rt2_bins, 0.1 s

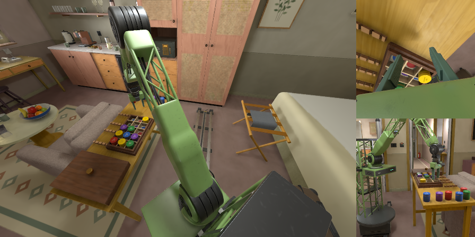R 865 -55 99, -1 0 -100, -10 -100 0, 64. Base. Camera 6 147 754, 58 -42 -70, -59 -81 0

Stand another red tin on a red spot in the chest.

0 146 127 129 128 127 127 97 128 128 128
